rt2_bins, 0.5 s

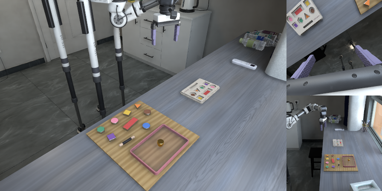R 622 -232 1027, 0 -1 -100, -64 -77 1, 110. Base. Camera 900 -1089 1362, -33 73 -59, 91 41 0

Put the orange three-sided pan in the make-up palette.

0 128 128 128 128 128 128 0 176 80 128
